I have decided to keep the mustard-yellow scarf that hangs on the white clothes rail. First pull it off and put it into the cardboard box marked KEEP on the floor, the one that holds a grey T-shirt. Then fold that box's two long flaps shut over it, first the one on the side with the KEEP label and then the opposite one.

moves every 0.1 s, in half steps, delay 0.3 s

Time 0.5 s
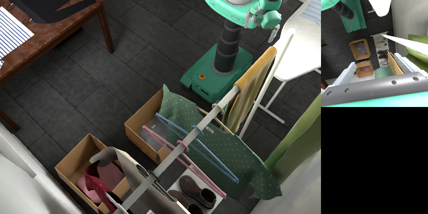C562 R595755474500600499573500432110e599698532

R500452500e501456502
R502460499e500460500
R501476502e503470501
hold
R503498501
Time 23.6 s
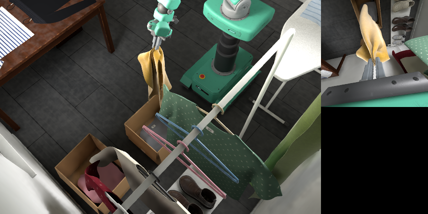C562 R484809498475593473573500432009e546739554

R501538502e502544499
R501536502e502542499
R501536502e500542500
R500540500e501542497
R501536502e500540500
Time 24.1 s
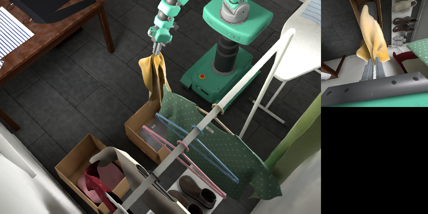C562 R484820498474593473573500432009e546751554

R503534501e503538501
R501534502e500540500
R500534500e500538500
R499532503e499534503
R503536501e501538502
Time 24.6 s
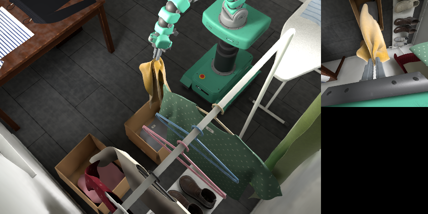C562 R484830498475593473573500432009e546760554

R502540499e501544497
R500534500e503538497
R501532502e499536503
R503536501e502544499
R501534502e504540498
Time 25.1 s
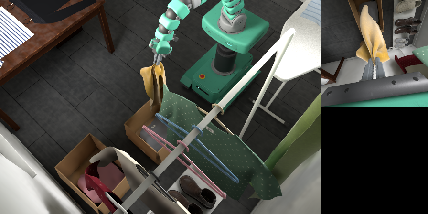C562 R484842498474593473573500432009e546773554

R499520503e497532503
Re493514508
Re490502511
R502500499e490492511
Re492490510
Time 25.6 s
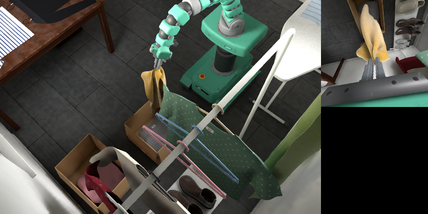C562 R484850498474593473573501432009e547782553

Re493490510
Re493492510
Re493492510
Re493492510
Re493492510
